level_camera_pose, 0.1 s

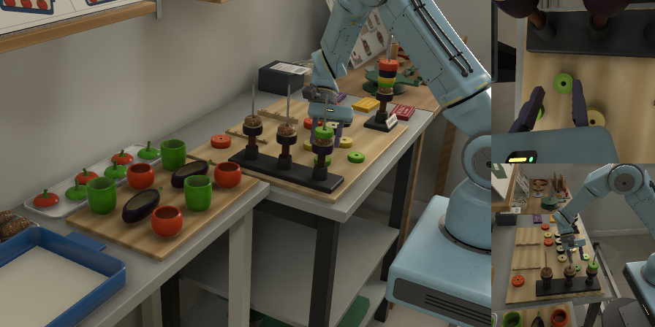R 180 567 1278, -18 79 -59, -95 1 30, 46. Camera 636, 1 45 90, 100 -2 0
R545642570482579441405501530046

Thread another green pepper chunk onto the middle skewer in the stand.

R544648568483579441404500529046
